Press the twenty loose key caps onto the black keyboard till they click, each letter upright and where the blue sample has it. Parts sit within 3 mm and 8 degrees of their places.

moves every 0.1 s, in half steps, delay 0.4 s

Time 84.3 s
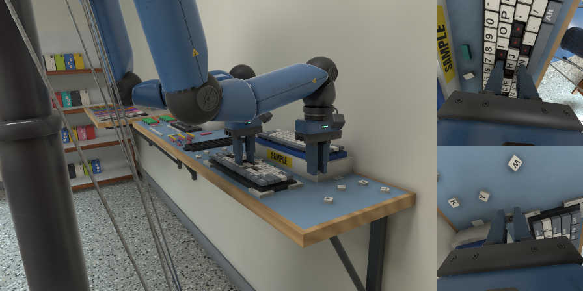C515 R554568432500600500405500469017e487514389 L513571468500600500410500456027e434515475

R504502502
R504502502
hold
hold
R497492500500512500500 L499500498
R490486501500526500500 L498486501
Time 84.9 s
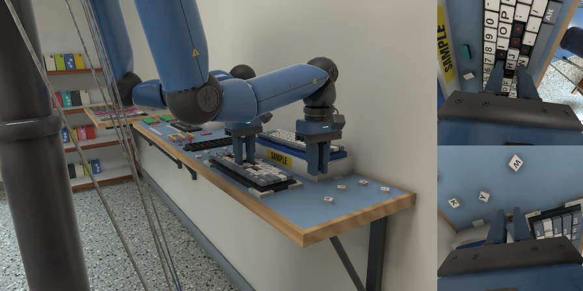C515 R554568433500600500405500469017e487514389 L513571468499600500410499456027e434515475

R479484503498540501500 L499472517
R466486503498550501500 L495468534
R458490510500558500500 L492478552
R454496514500566500500 L488490566
R453498519500568500500 L488498571
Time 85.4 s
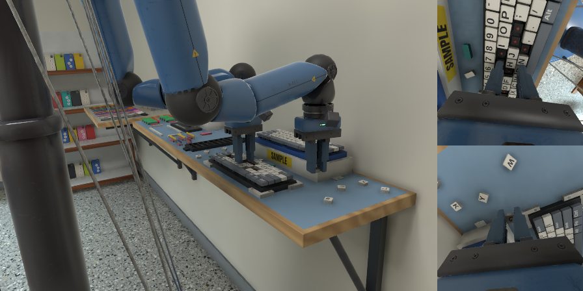C515 R553567433500600500402500482017e486514389 L513569468499600500410499456027e434515475

R456500525501568502500 L491500572
R458502528501568502500 L494500572
R462500530500568500500 L494500572
R464500532500570500500 L494500572
R464500534500570500500 L494500572
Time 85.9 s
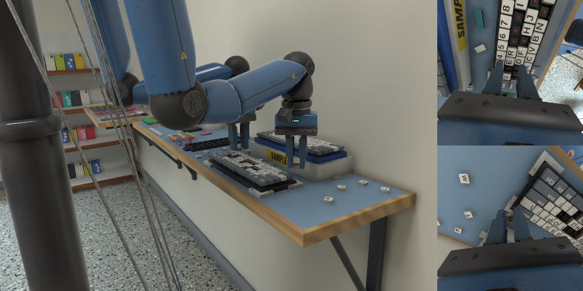C515 R541565436500600500408501540017e480515386 L510565485500600500410500456027e432515477

R465500536500568500500 L496500572
R466500537501568502500 L498500571
R468500539501570502500 L501500571
R470500539500570500500 L504500571
R472500541500568500500 L508498573
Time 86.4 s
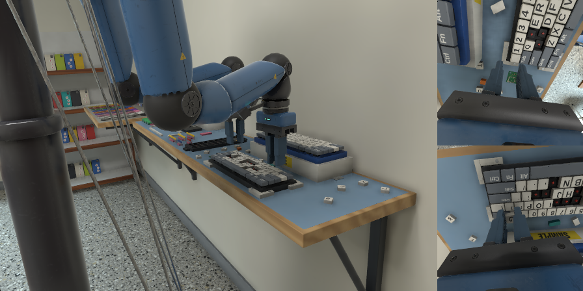C515 R531565445500600499452501588017e477515386 L509565505500600500410500456027e433515479

R473500542502568499500 L508502570
R473498542502570499500 L510506563
R473498542501570502500 L512512553
R473500542501568502500 L510516536
R474502541500566500500 L506518519
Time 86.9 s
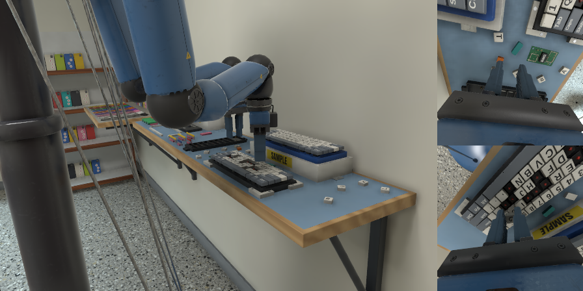C515 R522565456500600499516501599017e478515389 L510565525500600500410500456027e439514485

R477504538500562500500 L502512506
R481508533500556500500 L500504500
R486512523502544499500
R492512512503530500500
R497508503501516502500
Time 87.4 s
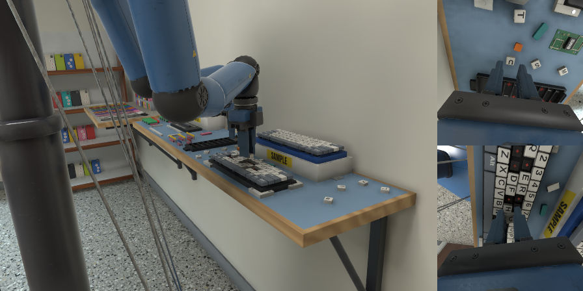C515 R515565468500600500572500569017e480514396 L512569535500600500410499456027e445511491

R500502500
hold
hold
hold
hold
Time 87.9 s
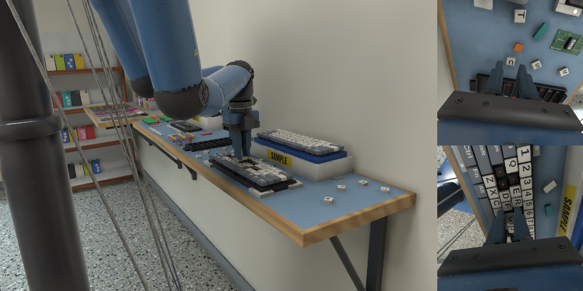C515 R512568472500600500590500544017e480513399 L512569535500600500410500456027e446511491

hold
R499498498
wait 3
R496508498 L500518497
R495514497 L500534494
R496514498 L500536494
R499512498 L502528499
L500516500
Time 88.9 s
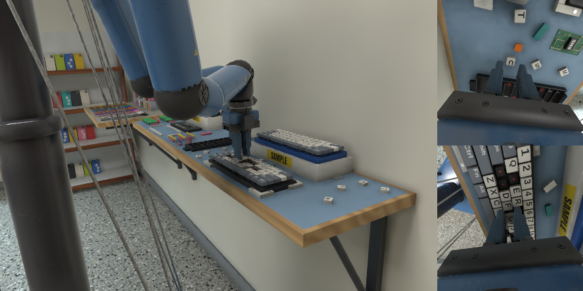C515 R512568472500600500590500544017e480513399 L512570535500600500410500456027e445511491

hold
hold
hold
R500500500499500498510 L500500500500500500487
hold
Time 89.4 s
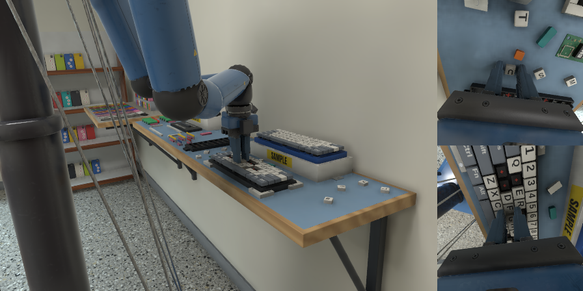C515 R511571472500600500590500544017e480513398 L512577534500600500410500456027e446511491

R500502500500500500500
hold
hold
hold
hold
L500498500500500500496
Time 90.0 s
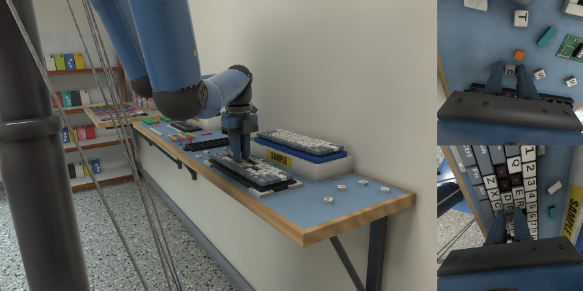C515 R511571472500600500590500544025e479513398 L512577534500600500410500456022e446511491

hold
L500500500
hold
R502498499 L500496500
R504494499 L500492500
R514492501 L500488497
R525494505 L499482496
R525500505 L498480494
R513506502 L496482490
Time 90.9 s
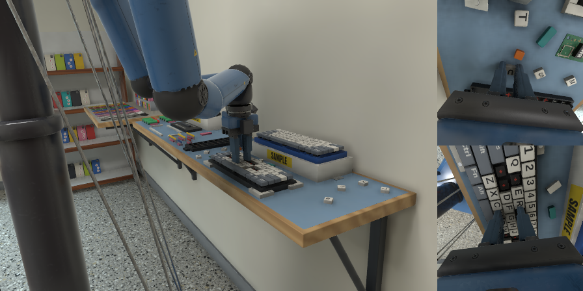C515 R511570472500600500590500544027e480513398 L512577535500600500410500456017e446511491

R503510500 L498484489
R499512498 L498488491
R499512498 L498492494
R499514498 L500498497
hold
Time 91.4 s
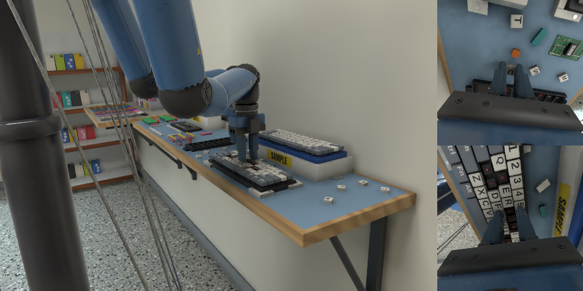C515 R516570472500600500590500544027e481512400 L512572533500600500410500456017e445512490

hold
hold
hold
hold
L503500503
hold
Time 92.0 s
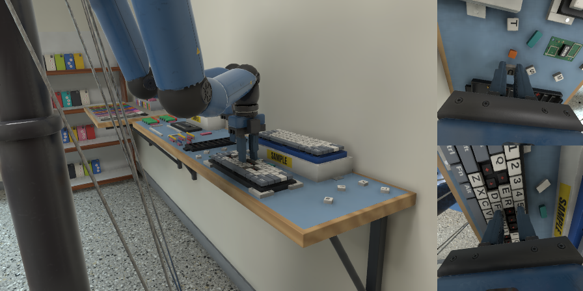C515 R516571472500600500590500544027e482512401 L511571531500600500410500456017e444512489

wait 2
R499494498
R502474499
R513452494 L501500502
R527438482500498500500 L499498498502502499500
R548444466 L498484489502510499500
R568456457500498500500 L499472474500520500500
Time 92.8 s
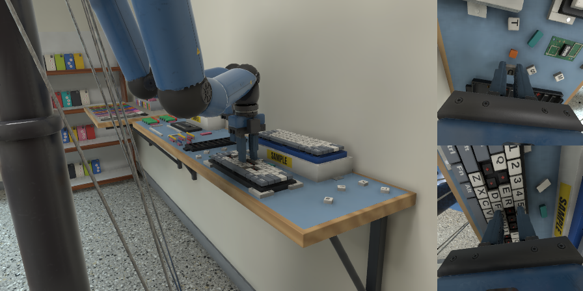C515 R516570472500600500590500544027e481513400 L512571532500600500410500456017e444512489

R579470450 L499474453500534500500
R584482448 L498482430500546500500
R586490446499498498500 L499490413498556501500
R585494445 L501496404498562501500
R583498446500498500500 L503500400497564500500
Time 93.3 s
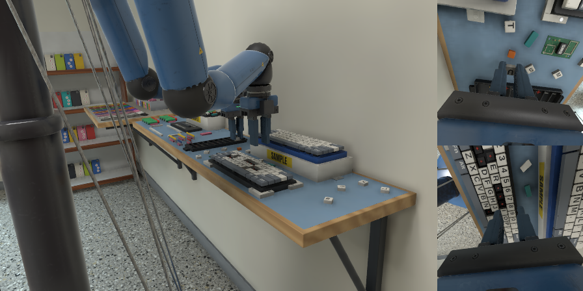C515 R526556466500600500589500546027e484512400 L512567529500600501407501463017e443512488

R584502448500498500500 L507500398499564498500
R584506448499498498500 L511500400500564500500
R584510448499498498500 L515502402498564501500
R583520449 L520500401497564500500
R579530450 L522500401497562500500
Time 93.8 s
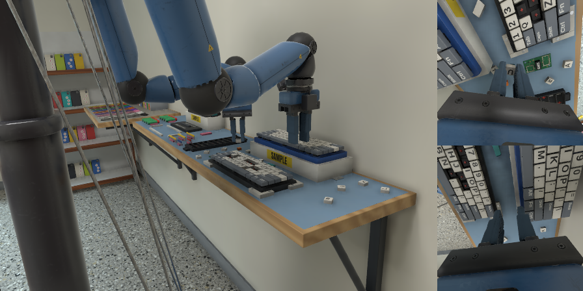C515 R550554451500600500588500547027e492511398 L512565506500600500401500516017e436514480

R564542458499498498500 L523502411500558500500
R548550469 L521504423500552500500
R528548484502498499500 L515512444497540500500
R510538494 L511518467497528500500
R501520502 L505512485
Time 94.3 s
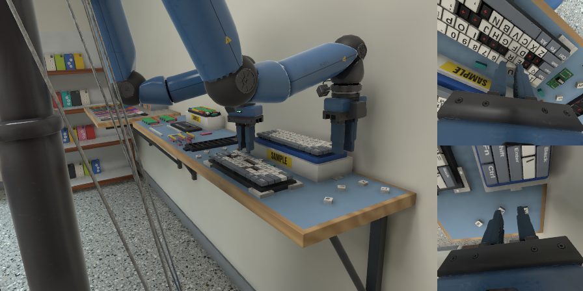C515 R573558437500600500588501548027e504507398 L516565478500600500429500570017e437514476

R498506501
L498500501500500500500
hold
R501502502
R509516508 L497506500
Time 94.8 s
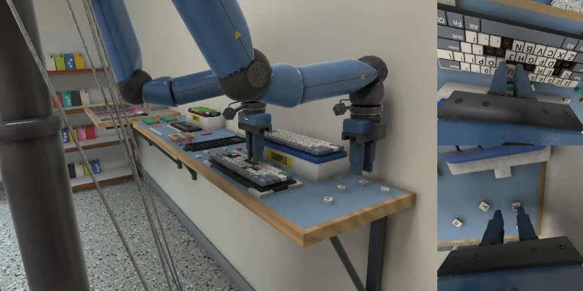C515 R581569432500600500587500550027e509506398 L521568465500600499456500590017e441514474

R516532512 L496512501
R512536511 L497512500
R504528505 L500508500
R500516500 L500504500
hold
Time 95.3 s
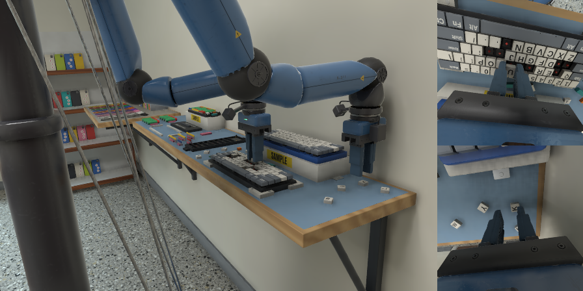C515 R581571433500600500587500549027e510505398 L520569465500600500456500590017e441514474

hold
hold
hold
hold
L499500498
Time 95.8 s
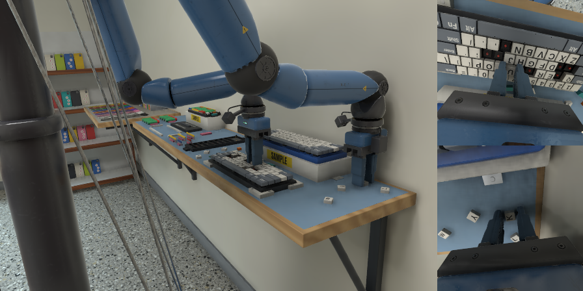C515 R583577434500600500587500549027e512503400 L520571465500600500456500590017e440514474

hold
hold
hold
hold
hold
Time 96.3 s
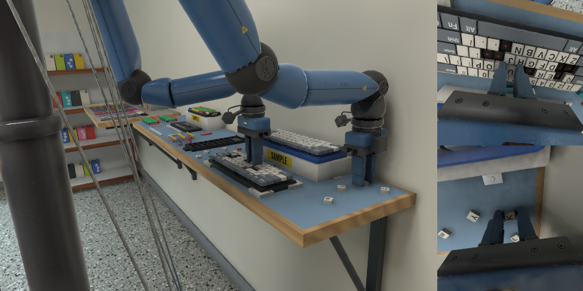C515 R583577434500600500587500549027e512503400 L520571465500600500456500590017e440514474

R500500500500500500487 L498500501500500500510
hold
hold
L500500500
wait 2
R497484500500500500496 L497494503
R495472497 L497490508
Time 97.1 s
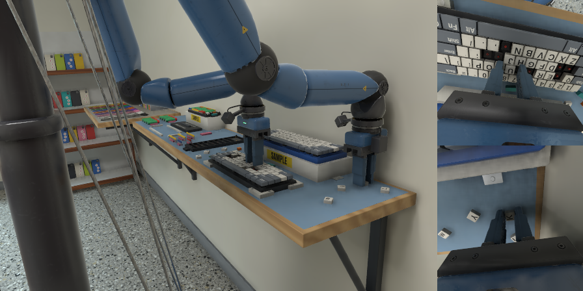C515 R583577434500600500587500549017e512503400 L520571465500600500456500590027e440514474

R485468492500496500500 L492492518502500499500
R478470487498492501500 L488498523
R480476489498486501500 L490504516
R484486490500482500500 L497508505
R489492494500484500500 L500512500
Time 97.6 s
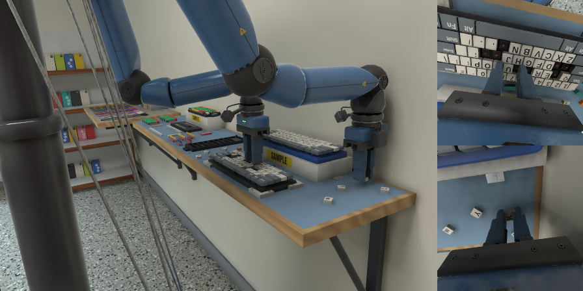C515 R582573434500600500587500550017e511504399 L519569466500600500456500590027e440514474

R493496495500488500500 L500514500
hold
hold
hold
hold
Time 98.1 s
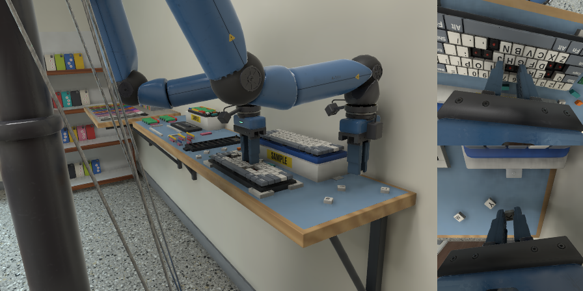C515 R578568431500600500579500561017e506507396 L518571469501600500456500590027e438514475

hold
R503500500
hold
hold
R497492500500488500500 L500496500
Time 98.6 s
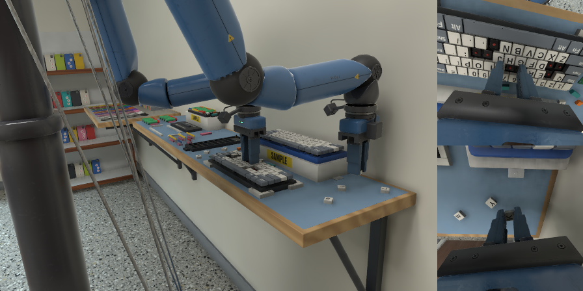C515 R577568431500600500578500562017e505507396 L518571469500600500456500590027e438514475

R489484499500474500500 L498480501501504502500
R473484497500462500500 L494470511500520500500
R459488493498452501500 L484472522500538500500
R449492494500442500500 L475484535500548500500
R442496495500436500500 L471492543500552500500
R441500496500434500500 L471498546500554500500
R443500499498434501500 L473498545500556500500
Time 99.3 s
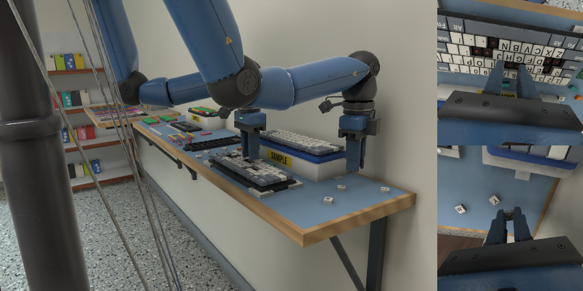C515 R575566431500600500566500575017e503509395 L517567470500600500462500592027e437514475

R444500503498434501500 L473500545500556500500
R443500507500434500500 L473500545502556499500
R443500510501434502500 L471500543502556499500
R444500515501432502500 L470500545501556502500
R445500519500432500500 L471500546501556502500
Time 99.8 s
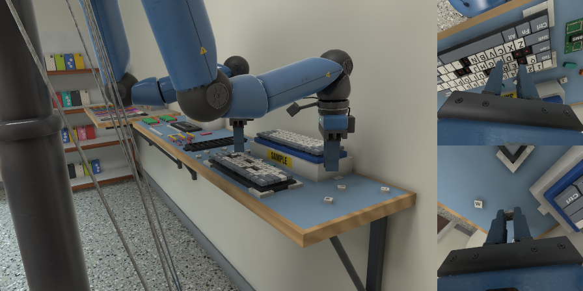C515 R560565429501600500512500599017e490513390 L510565481500600500511500599027e430515476

R447500525500434500500 L474500546500556500500
R450500528500434500500 L473500545500556500500
R452502531498434501500 L471500546503556500500
R455500534500434500500 L471500546503556500500
R455500537501434502500 L471500543500556500500
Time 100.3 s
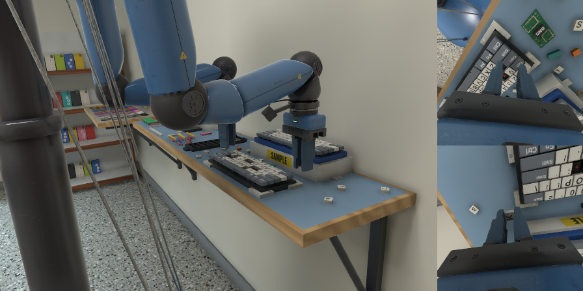C515 R544565433501600500449500586017e480515386 L502565494500600500560500580027e424515476

R458500540501434502500 L471500543500556500500
R461500544500434500500 L471500546500556500500
R466500546500434500500 L471502546501556502500
R468500546501434502500 L473504545501556502500
R471504543501440502500 L476508539500552500500
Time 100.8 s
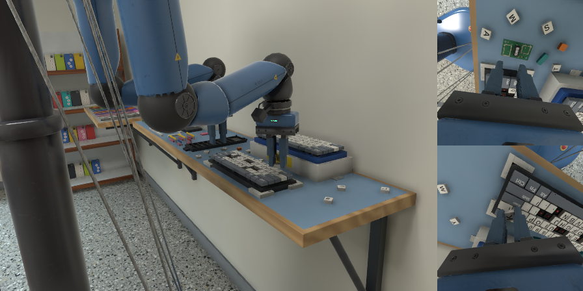C515 R531565442501600500408501539017e476515384 L494565506500600500593500538027e421515475

R476508539500446500500 L481512533502544499500
R484512527500458500500 L487516522502534499500
R491514514500472500500 L492516512500524500500
R495508504500486500500 L498510504501514502500
L500502500
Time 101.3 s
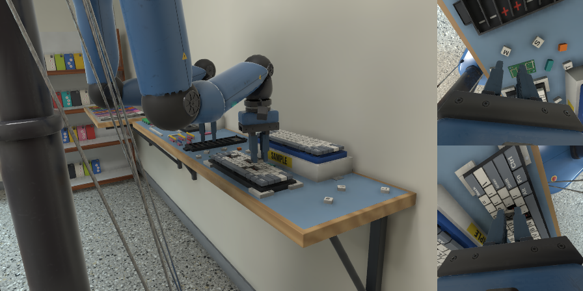C515 R521565454500600500403500478017e477515387 L486566519500600499599500486027e421515474

R500500500
R500500500
hold
hold
hold
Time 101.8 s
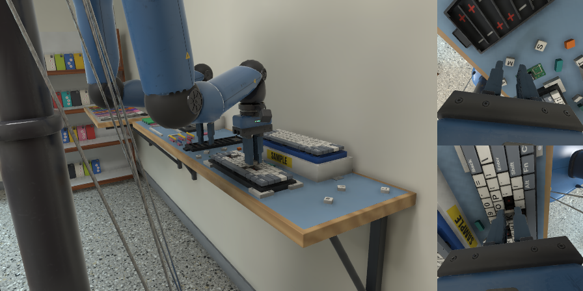C515 R519568458500600500410500455017e477515389 L484569522500600500594500467027e421515474

R499498498
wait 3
R502506499 L500518503
R500514497501498502500 L500536503
R500514497 L500538503
R500510500500500500500 L500528500
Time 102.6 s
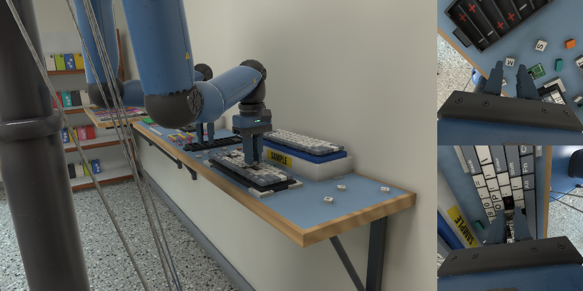C515 R518568458500600500410500456017e477515389 L484569522500600500594500467027e420515474

R500506500 L500514500
L500504500
hold
hold
R500500500500500500510 L500500500500502500487
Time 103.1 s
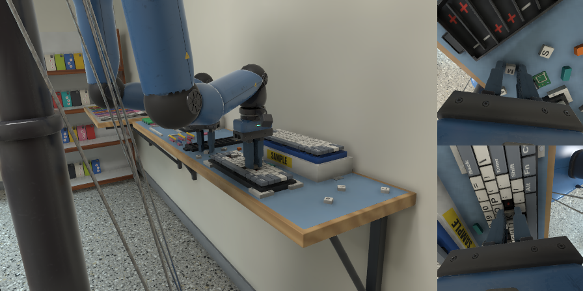C515 R518571457500600500411500455017e477515389 L484577522500600500594500467027e421515474

hold
hold
hold
hold
hold
R500502500
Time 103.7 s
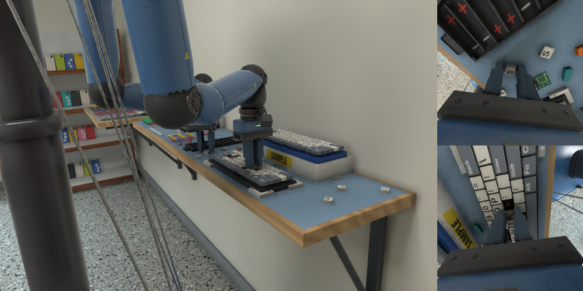C515 R518571457500600500411500455017e477515389 L484577522500600500594500466027e421515474

L500500500500500500496
hold
hold
R503496500 L500482494
R508490503 L504466489499498498500
R518494508 L508464482499492498500
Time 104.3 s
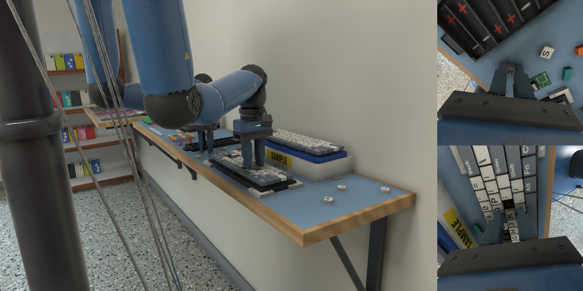C515 R519571457500600500411500455027e477515389 L484577522500600500594500466017e421515474

R523498512 L510468475500486500500
R517504507 L512476474500480500500
R507508502 L510486478500476500500
R500512500 L506492482498480501500
R497512500 L504494486500486500500
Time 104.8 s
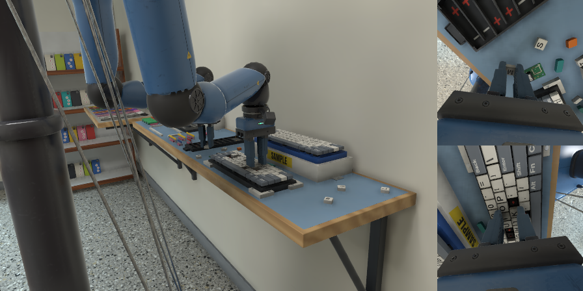C515 R521570459500600500411500455027e478515390 L486571519501600500596499470017e420515474

R499512498 L503496495500492500500
hold
hold
hold
hold
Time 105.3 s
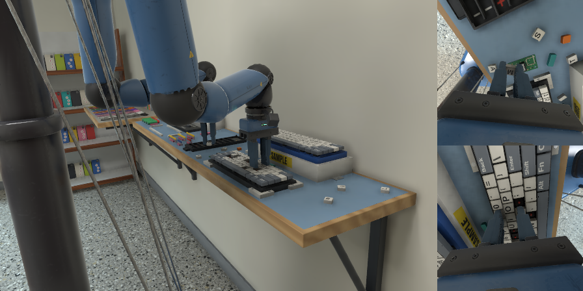C515 R523571459500600501411500455027e479514392 L487567514500600500599500487017e419515473

hold
L503500500
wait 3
R499496498 L505492493500488500500
R500480494500504500500 L510486484500474500500
R514468477500512500500 L515488468500462500500
R529472454500522500500 L519492455500452500500
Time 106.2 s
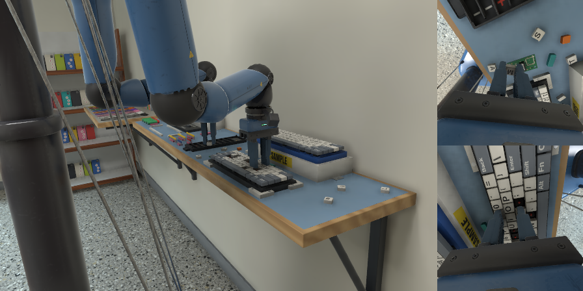C515 R523571459500600500411500455027e480514392 L488567514500600500599500488017e419515474

R540484436500528500500 L522496443500442500500
R548494424500530500500 L526498438500436500500
R555498423500532500500 L527500437499434498500
R559500428499532498500 L527500437499434498500
R563500432499532498500 L526500438497432500500
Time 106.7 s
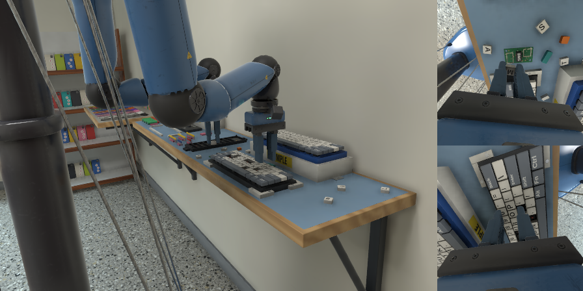C515 R527565452500600500406500466027e479515390 L492565506500600500598500521017e419515474

R568500438499532498500 L526500438497432500500
R576500447500532500500 L527500437500432500500
R581500453500532500500 L527500437500432500500
R588500461497532500500 L527500437499434498500
R590500469497532500500 L528500438497434500500
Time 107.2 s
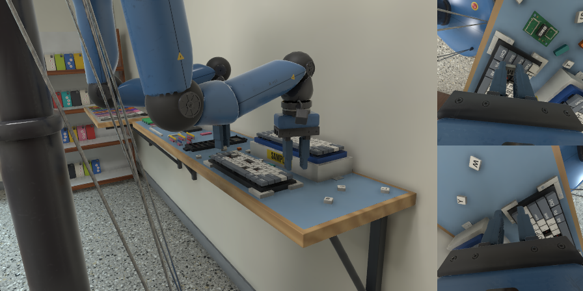C515 R543565432500600501400500496027e479515385 L499565489500600500566500575017e420515475

R591498479499532498500 L528500438498432501500
R590500488499532498500 L526500438500432500500
R585504495500530500500 L524502442499438498500
R572508498502526499500 L520506450499446498500
R549516502500520497500 L515512466500458500500
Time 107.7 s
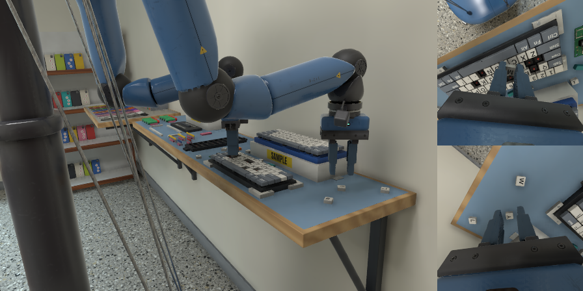C515 R567565421499600500404499527027e492513389 L507565471500600500508500600017e426515476

R528520502499514498500 L507514481500470500500
R511512501 L503508492499484498500
hold
L498500501
hold
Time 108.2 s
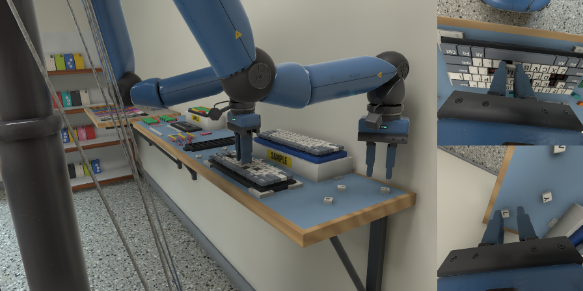C515 R586568420500600500413500549027e510506393 L512567458500600501459499591017e434515474

hold
hold
R514520507500502500500 L502506499
R525536510 L503512497498500501500
R519536507 L502514499
R508528503 L500512500
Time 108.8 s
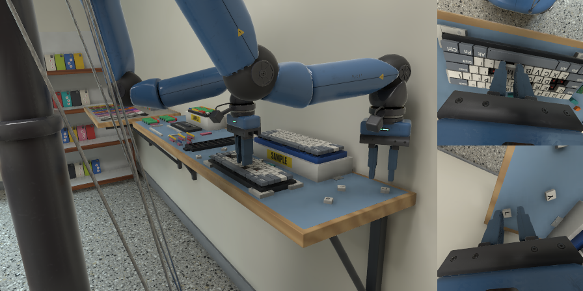C515 R587569420500600500414500551027e511505394 L512568458500600500455500589017e434515474

R500516500
hold
hold
hold
hold
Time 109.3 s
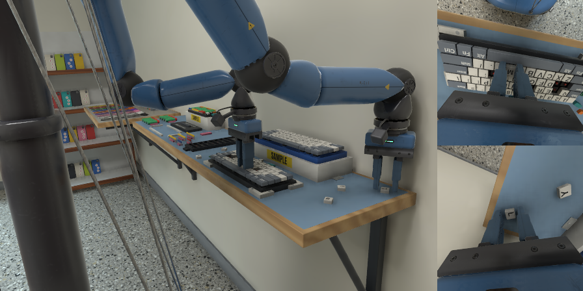C515 R591577422500600500414500551027e517502396 L513571457500600500455500589017e435515474

hold
R500500500500500500487 L500500500500502500510
hold
L500500500500500500500
hold
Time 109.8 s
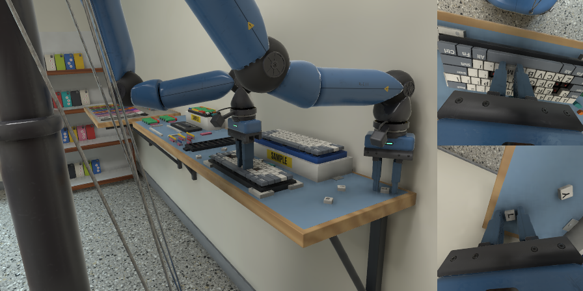C515 R590577422500600500414500551027e517502396 L513571457500600500455500589017e435515474

hold
hold
R500500500500500500496
hold
hold
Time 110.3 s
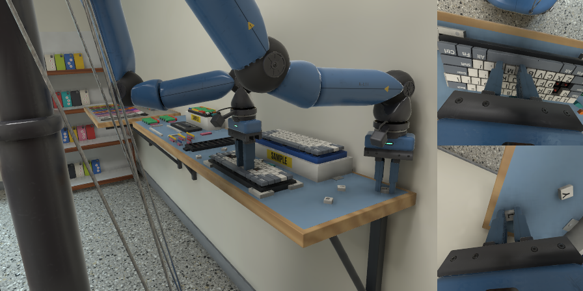C515 R590577422500600500414500551017e517502396 L513571457500600500456500590027e435515474

hold
hold
L499500498
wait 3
R497484500 L497496503
R493470501 L494490508
R481464503500504500500 L492492518
R471466504500510500500 L488498523
R470474502500516500500 L490504516
R473484502501520502500 L495508507
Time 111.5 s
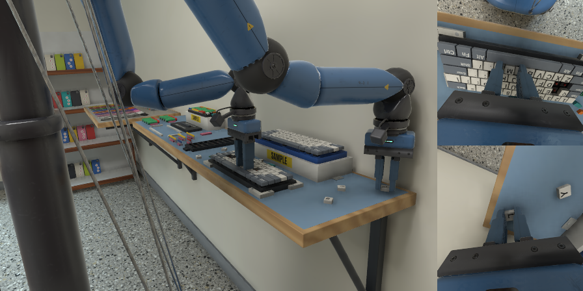C515 R590575422500600500414500551017e516502395 L512570458500600500456500590027e434515474

R479490503501518502500 L500512500
R489494502500512500500 L502514499
R493500501498506501500
L501512502500500500500
hold
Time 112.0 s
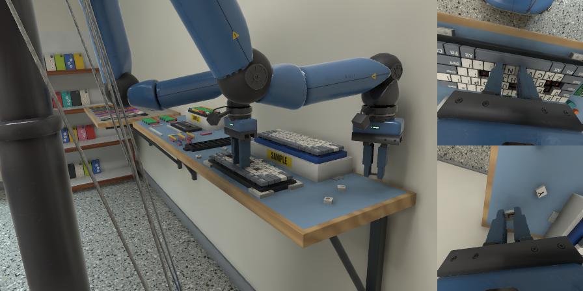C515 R583568423500600501422500562017e509506394 L510570461500600500456500590027e432515475

hold
R503500500
hold
R504500502
hold
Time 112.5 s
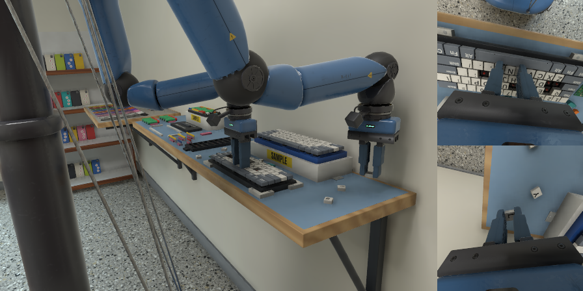C515 R582567423500600500424500565017e507507394 L510571461500600500456500590028e432515475

hold
R503502500
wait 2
R490492501500514500500 L503496500
R474484504500528500500 L501480504500504500500
R456486507500538500500 L500470524500518500500
R437492507500550500500 L492472549500534500500
R421498513500560500500 L491482569500544500500
